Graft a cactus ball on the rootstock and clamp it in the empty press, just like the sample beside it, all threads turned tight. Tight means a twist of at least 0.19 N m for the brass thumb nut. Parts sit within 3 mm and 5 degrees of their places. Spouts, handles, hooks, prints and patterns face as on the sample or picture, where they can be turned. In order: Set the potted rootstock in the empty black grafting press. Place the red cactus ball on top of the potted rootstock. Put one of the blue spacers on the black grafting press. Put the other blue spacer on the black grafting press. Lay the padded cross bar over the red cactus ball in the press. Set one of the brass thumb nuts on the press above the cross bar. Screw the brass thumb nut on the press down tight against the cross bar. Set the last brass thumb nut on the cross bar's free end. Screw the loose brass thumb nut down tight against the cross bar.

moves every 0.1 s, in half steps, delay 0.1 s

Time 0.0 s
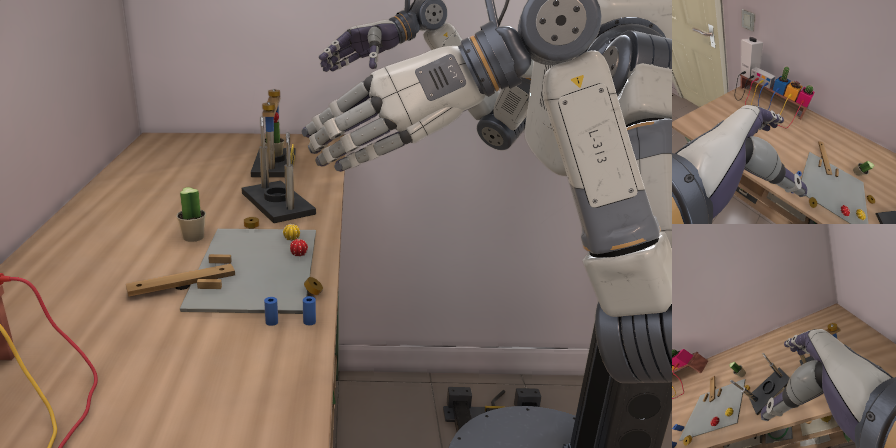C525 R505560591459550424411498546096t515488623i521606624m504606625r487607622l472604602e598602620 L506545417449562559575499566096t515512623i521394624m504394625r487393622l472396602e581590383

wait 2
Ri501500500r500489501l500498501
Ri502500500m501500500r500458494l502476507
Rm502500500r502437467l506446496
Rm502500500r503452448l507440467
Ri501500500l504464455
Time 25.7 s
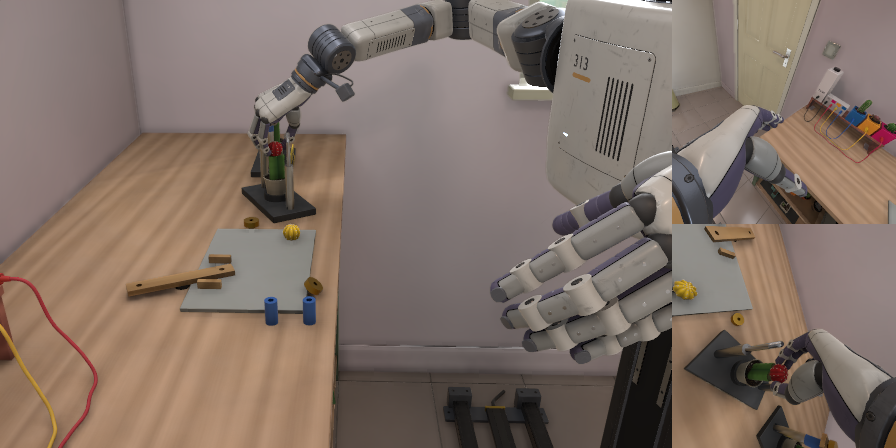C525 R468595552484593533413502451026t515523625i524564626m506564625r490542559l478540554e567535589 L534545340434562542553499585096t515512623i521394624m504394625r487393622l472396602e616590329

Rt500491500i500513500m500511500r500499502l500500501
Rt500494500i500511500m500510500r500500502l500500503
Rt500498500i500506500m500506500r500500502
Rr500500502
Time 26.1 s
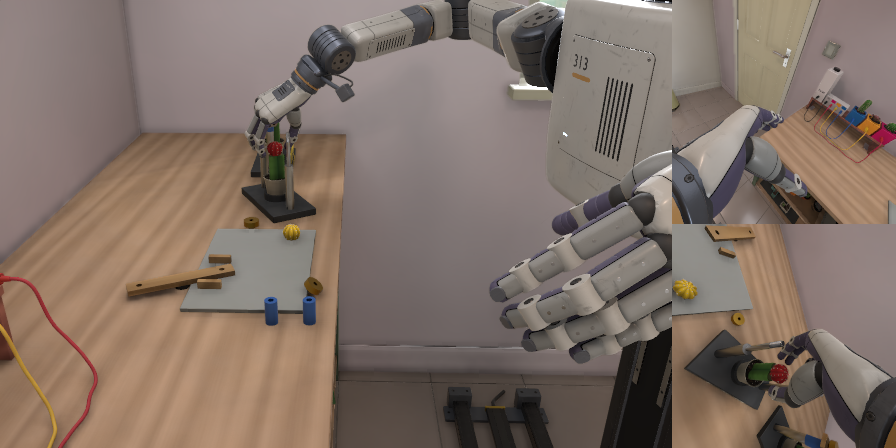C525 R468595553484593533413502451044t515516625i524576626m506575625r490542561l478540556e567535589 L534545340434562542553499585096t515512623i521394624m504394625r487393622l472396602e616590329

Rt500502500r500500502l500500502
Rr500500502
Rr500500502
Rl501500501
hold
Rr500499501
Rl500499501
R500496500r500499501
R500476500e504504502
R500452496500498500500l501500500e507506503
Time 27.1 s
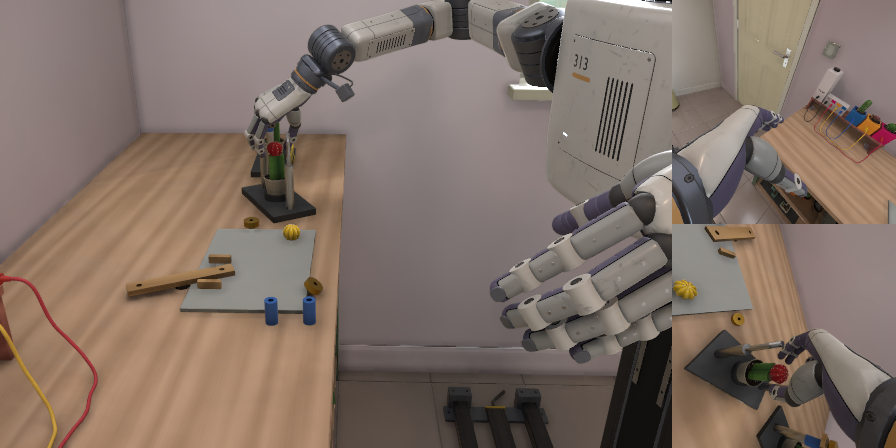C525 R468595552484593533413502451042t515518625i524576626m506575625r490541565l478539559e567535589 L534545340434562542553499585096t515512623i521394624m504394625r487393622l472396602e616590329

R502432477498494501500
R506426453497486499500
R508438424497480499500
R509454396497476499500
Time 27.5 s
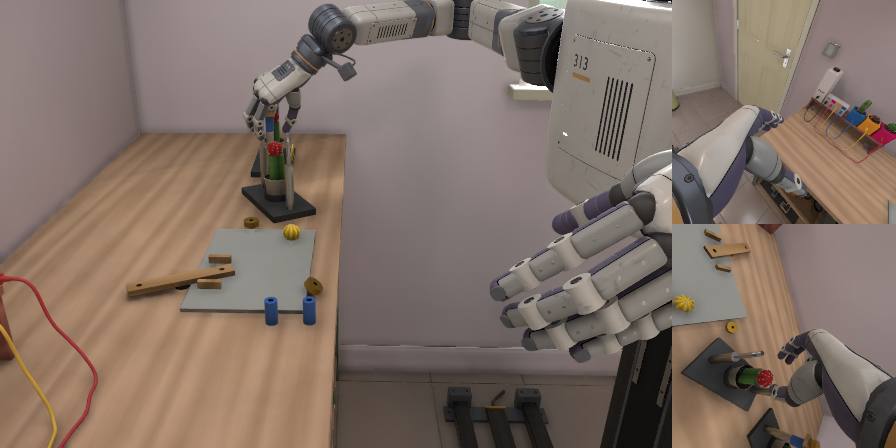C525 R468584548482593532415501448042t515518625i524576626m506575625r490540566l479539559e567536589 L534545340434562542553499585096t515512623i521394624m504394625r487393622l472396602e616590329

R511476381496474500500
R511488376496474500500
R512500378496472500500
R512504378496472500500
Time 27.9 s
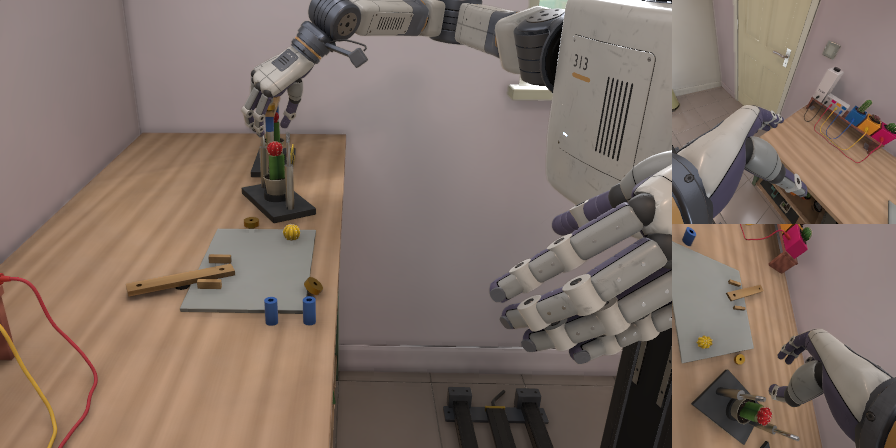C525 R470577527477594526425500434042t515518625i524576626m506575625r490540566l479539559e558539587 L534545340434562542553499585096t515512623i521394624m504394625r487393622l472396602e616590329

R512510378496470500500
R512514378497470502500
R512520378498470501500e426524459
R511524381498472501500e424520452
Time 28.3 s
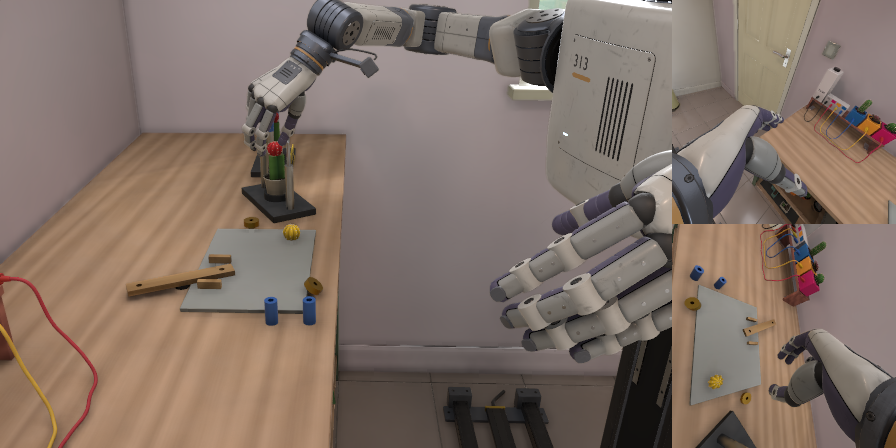C525 R472579503472594519439498420042t515518625i524576626m506575625r490540566l479539559e544544581 L534545340434562542553499585096t515512623i521394624m504394625r487393622l472396602e616590329

R511526381498470501500
R510530382501470502500
R511534381501472502500
R511542384502474503500
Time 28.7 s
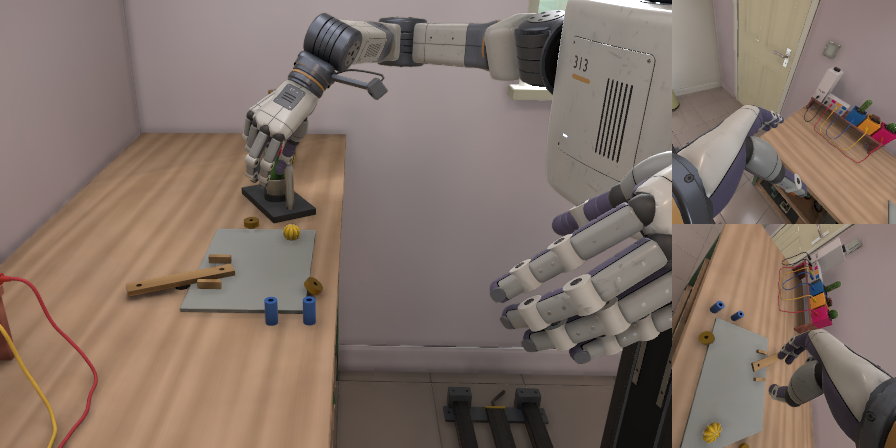C525 R474584479468594513456497410042t515518625i524576626m506575625r490540566l479539559e529548571 L534545340434562542553499585096t515512623i521394624m504394625r487393622l472396602e616590328

R512548385502474503500
R511552391504474502500
R510566398504476502500
R509576411502478503500
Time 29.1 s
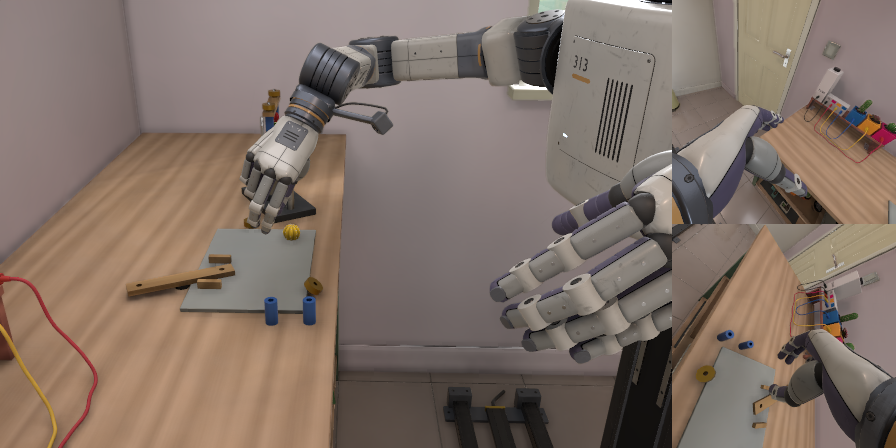C525 R476593457465593509473499404042t515518625i524576626m506575625r490540566l479539559e516556556 L534545340434562542553499585096t515512623i521394624m504394625r487393622l472396602e616590328

R506576439500482504500
R503566467500488504500
R502542489
R501516497500498500500
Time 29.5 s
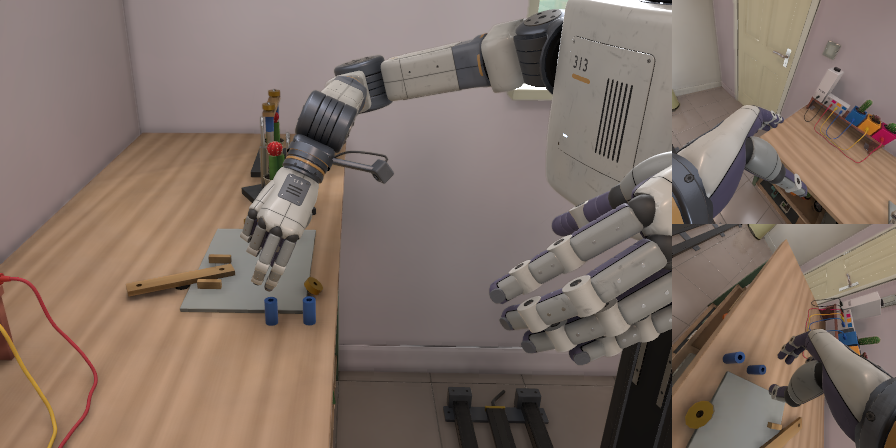C525 R477607443462592506485500401042t515518625i524576626m506575625r490540566l479539559e512564545 L534545340434562542553499585096t515512623i521394624m504394625r487393622l472396602e616590328

hold
hold
R500524500t500505500i500494500m500495500e503504501
R500546500
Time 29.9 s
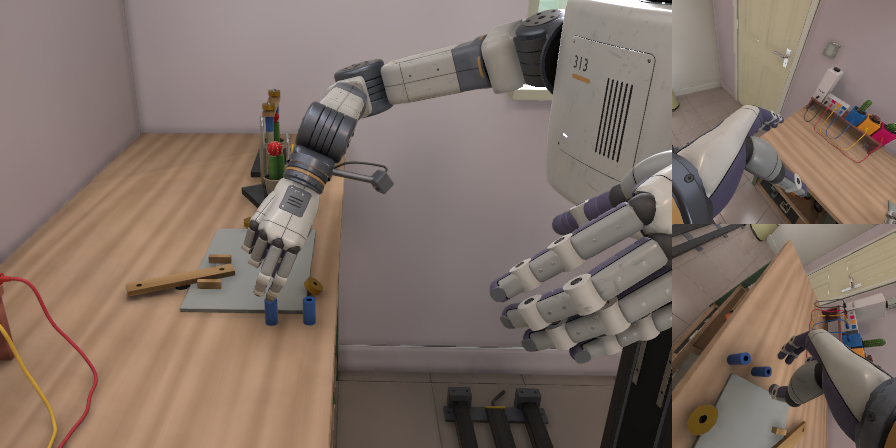C525 R477609443462592506486500401042t515518625i524576626m506575625r490540566l479539559e512565545 L534545340434562542553499585096t515512623i521394624m504394625r487393622l472396602e616590328

R503556501t500503499i500497499m500499499
R500544500t500507499i499496499m500497499r500500498l500500499
R500526500t500501500i500499500m500499500r500500501l500500501
Rr500500501l500500501
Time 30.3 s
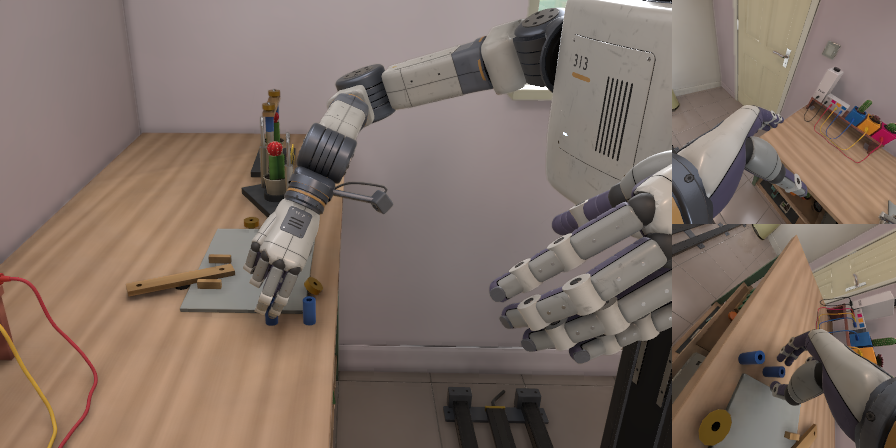C525 R477618443462592506486500401031t515524624i524570625m506571625r490540565l479539559e513568545 L534545340434562542553499585096t515512623i521394624m504394625r487393622l472396602e616590329

Ri500501500
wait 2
Rt500506500i500495500m500495500
Ri500496500
Rt500506500i500495500m500495500
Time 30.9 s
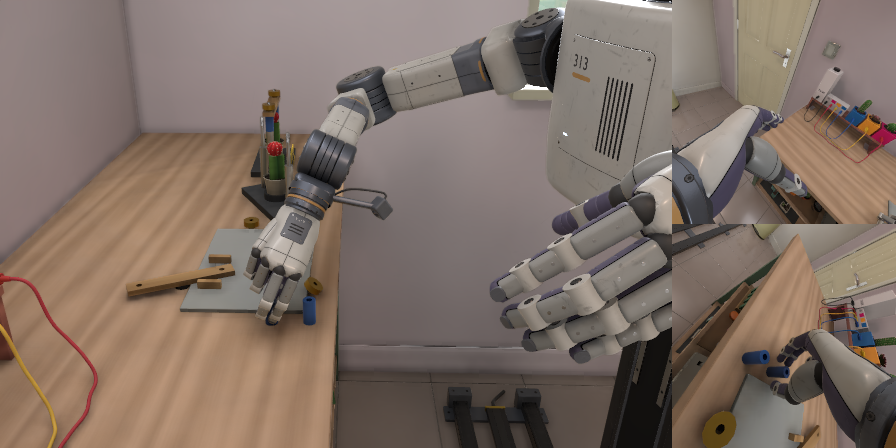C525 R477619443462592506486500401028t515525625i523568625m506569625r490540566l479539560e514569545 L534545340434562542553499585096t515512623i521394624m504394625r487393622l472396602e616590329

Rt500505500i500495500m500495500
Rt500504500m500495500
Rt499505500i500495500m500495500
Rt499505500i500495500m500495500
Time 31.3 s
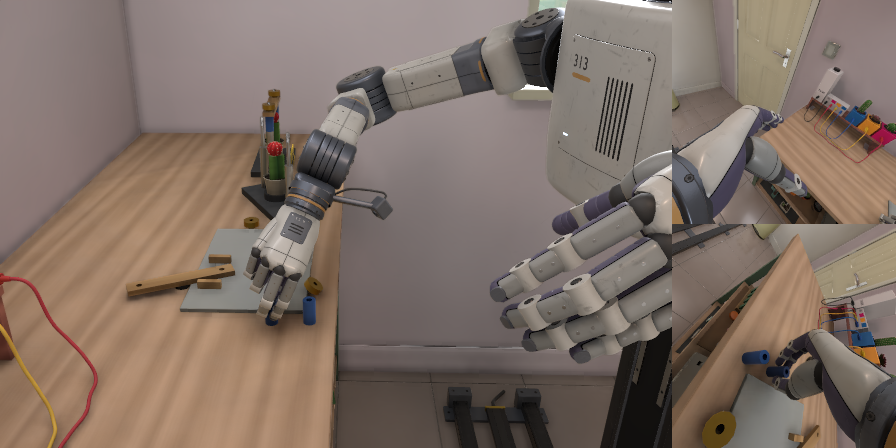C525 R477619443462592506486500401015t516532625i523562625m506562625r490540566l479539560e514569545 L534545340434562542553499585096t515512623i521394624m504394625r487393622l472396602e616590329

Rt500500499i500495500m500501500
Rt501505498i500499499m500498499
Rt501510497i499498499m500496498r500500498l500500498
Rr500500497l501500497
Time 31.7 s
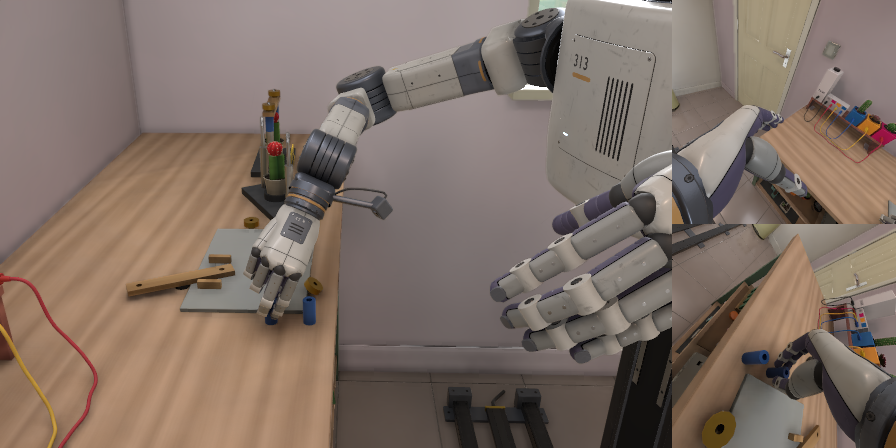C525 R477619443462592506486500401013t515532625i524559626m506561626r490540566l479539560e514569545 L534545340434562542553499585096t515512623i521394624m504394625r487393622l472396602e616590329

Rr500500497
Rt501507498r500500497l501501497
Ri500496498m500495498r500500497
Rt501508498r500500497l500500498
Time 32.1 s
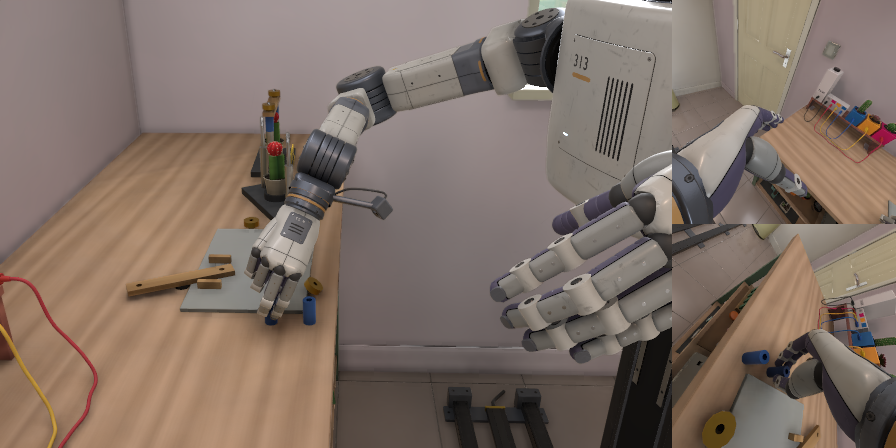C525 R477619443462592506486500401011t515534624i523560626m506561626r490540563l479540557e514569545 L534545340434562542553499585096t515512623i521394624m504394625r487393622l472396602e616590329

Rr500500497l500500498
hold
R500496500r500501498l500501498
R500478500t500509497r500501498l500501498
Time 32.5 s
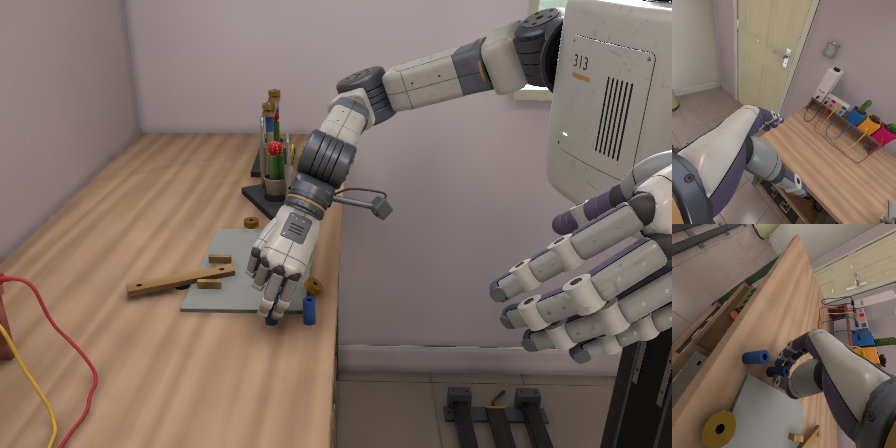C525 R477619443462592506486500401011t515534625i524559625m506561625r490540559l479540554e514569545 L534545340434562542553499585096t515512623i521394624m504394625r487393622l472396602e616590329

R499454506498504501500
R496430527497510499500r500501499l500501499
R494418549498516497500t501509498i499496499r500501499
R490418573498520497500m500495498r500501499
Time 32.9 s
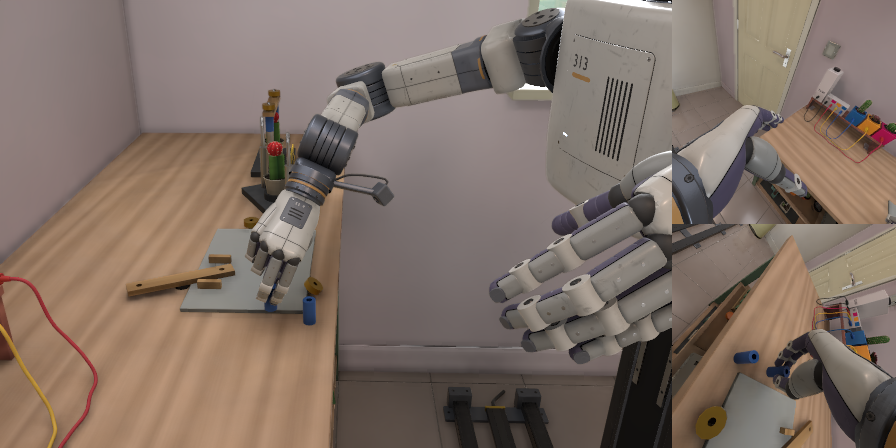C525 R477612444462592506483499401011t515534624i524559625m506561625r490541557l478541552e513566546 L534545340434562542553499585096t515512623i521394624m504394625r487393622l472396602e616590329

R487426587498522497500r500501499l500500499
R486438597499522498500t501510497m499494498
R485444602499524498500t501511497e546454568
R484452605499526498500e553454571
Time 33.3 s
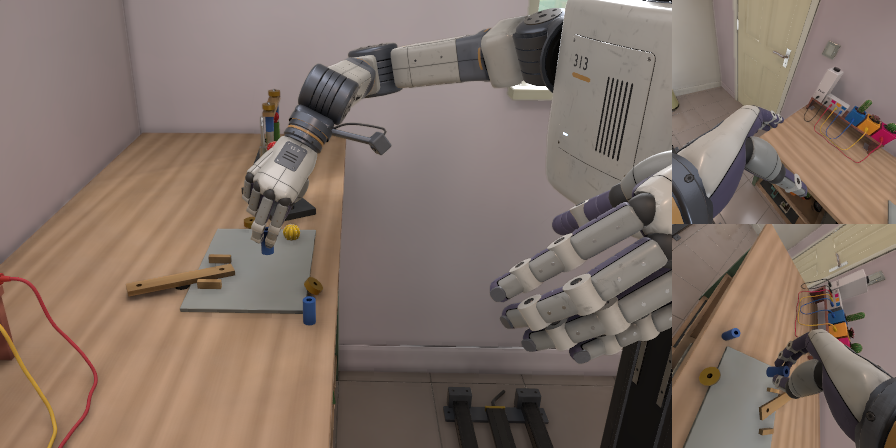C525 R475597460464593510470498405011t515534625i524559625m506561625r490542556l478542551e519557558 L534545340434562542553499585096t515512623i521394624m504394625r487393622l472396602e616590329

R484454605498526497500
R486458607498526497500
R484460608499526498500
R483464611502526499500
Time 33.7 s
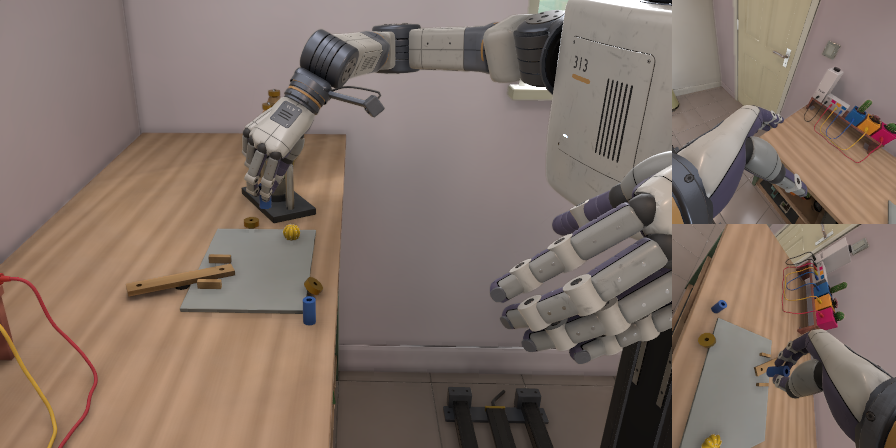C525 R472587481468594514454497411010t515535625i524559625m506561626r490543556l478542551e530549572 L534545340434562542553499585096t515512623i521394624m504394625r487393622l472396602e616590328

R483466611502528499500
R484468612500528500500
R485470610500528500500
R484470612500526500500
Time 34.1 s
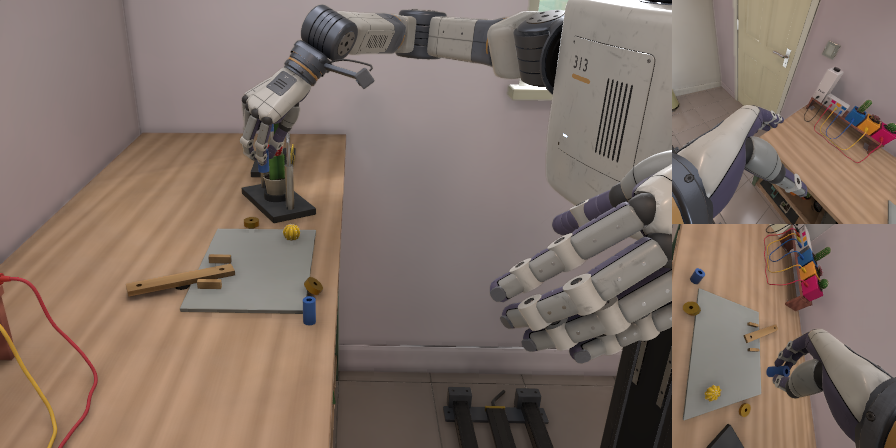C525 R469581503472594520438498421010t515535625i524559625m506561626r490543556l478542551e543544581 L534545340434562542553499585096t515512623i521394624m504394625r487393622l472396602e616590328

R484472612500526500500
R484474615501526502500
R484478612501526502500
R483478613501526502500
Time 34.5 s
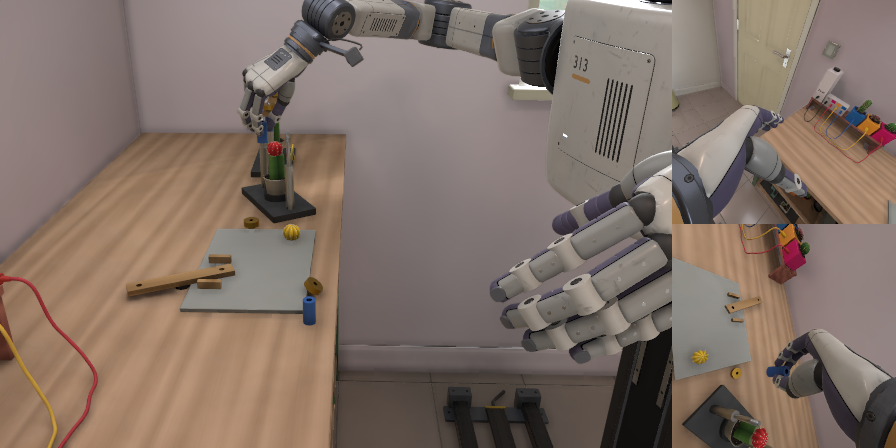C525 R466575525475594524425497434010t515535625i524559625m506561626r490543556l478542551e555540586 L534545340434562542553499585096t515512623i521394624m504394625r487393622l472396602e616590328

R483480613501524502500
R484482615503524501500
R484486612503522501500
R486492607502520503500
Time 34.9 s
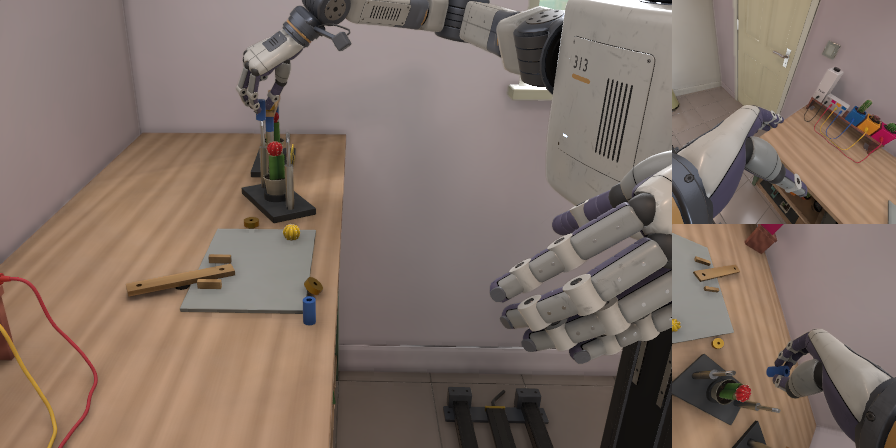C525 R463571548479593528415497447010t515535625i524559625m506561626r490543556l478542551e564537589 L534545340434562542553499585096t515512623i521394624m504394625r487393622l472396602e616590328

R487500594502516503500
R492512562501512502500
R497520528
R499518506
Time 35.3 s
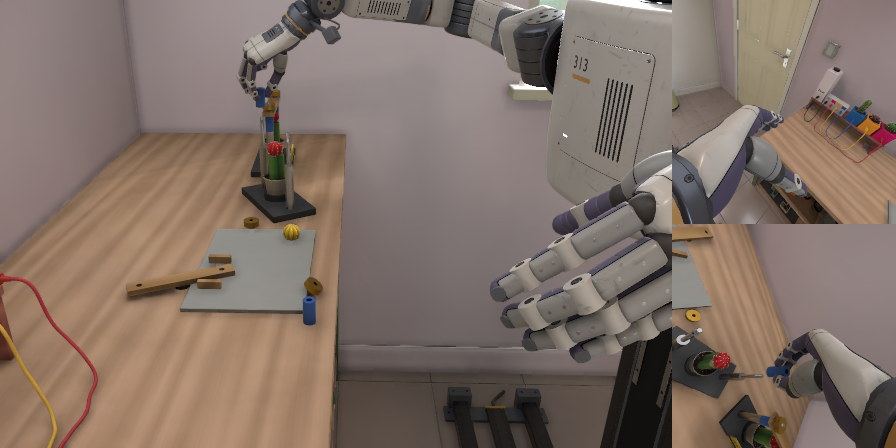C525 R461571566481593532410496457010t515535625i524559625m506561626r490543556l478542551e568535590 L534545340434562542553499585096t515512623i521394624m504394625r487393622l472396602e616590328

hold
R499502498
hold
hold
hold
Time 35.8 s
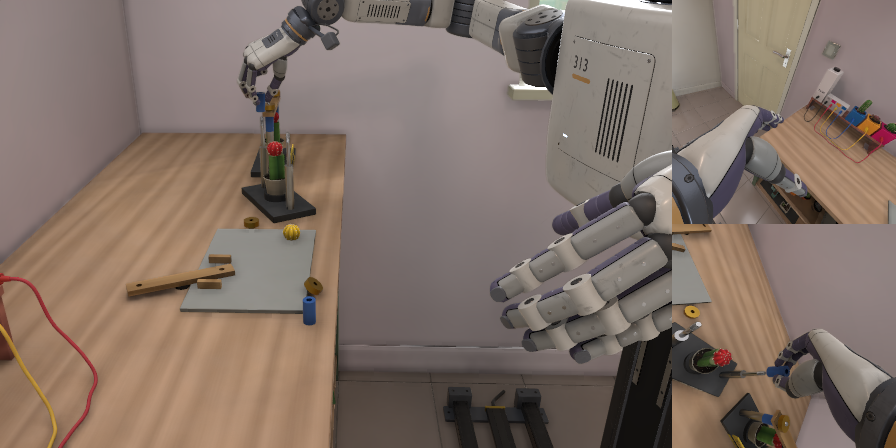C525 R461573567481593532409496458010t515535625i524559625m506561626r490543556l478542551e568535590 L534545340434562542553499585096t515512623i521394624m504394625r487393622l472396602e616590328

R500500500
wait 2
R501510502501500497500t500510497i499495498m501494497
R500518504
R499522503501500497500
R500516500
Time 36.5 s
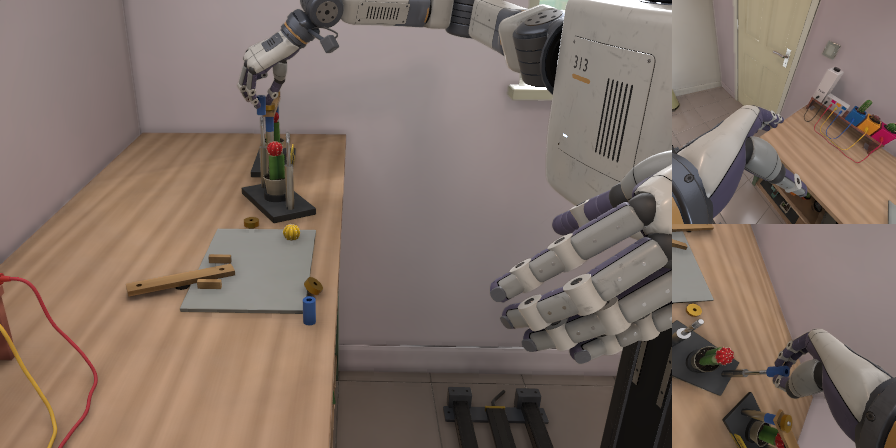C525 R461576567482593532409498458010t515534625i524559625m507561625r490543556l478542551e568535590 L534545340434562542553499585096t515512623i521394624m504394625r487393622l472396602e616590328

R502512499
R500510500
hold
R500504500
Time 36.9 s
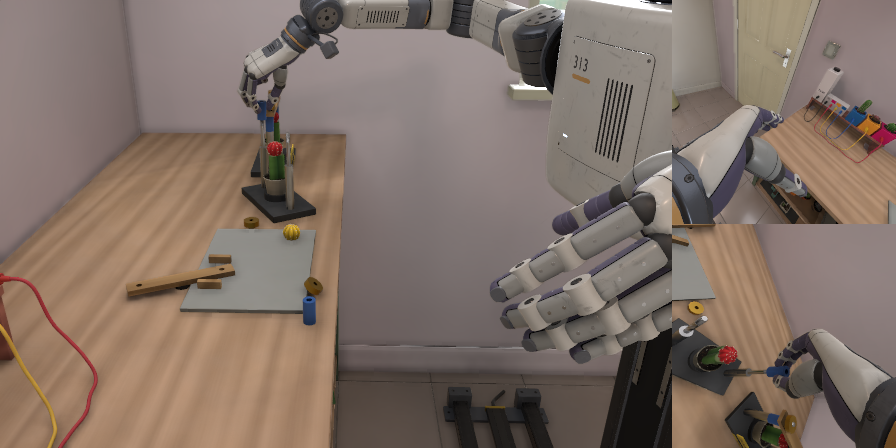C525 R461578567483593532409498458010t515534625i524559625m507561625r490543556l478542551e568535590 L534545340434562542553499585096t515512623i521394624m504394625r487393622l472396602e616590328

hold
hold
hold
R500522500
R500544500
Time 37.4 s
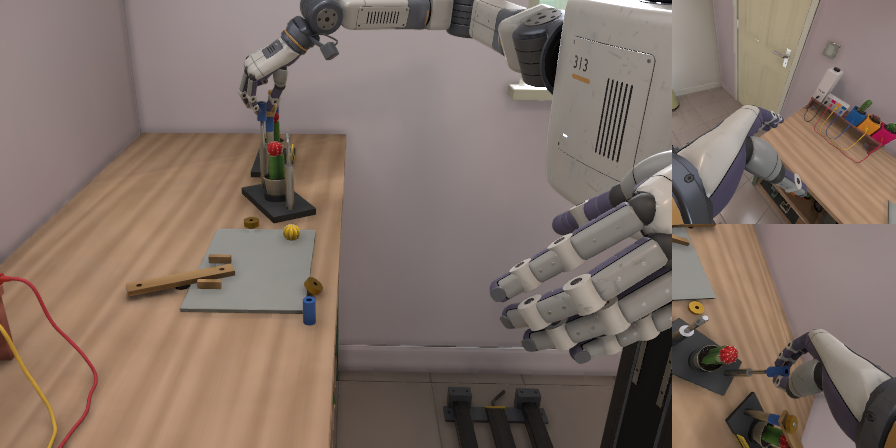C525 R461578567483593532409498458010t515534625i524559625m507561625r490543556l478542551e568535590 L534545340434562542553499585096t515512623i521394624m504394625r487393622l472396602e616590328

R500562500
R500562500
R500552500
R500536500
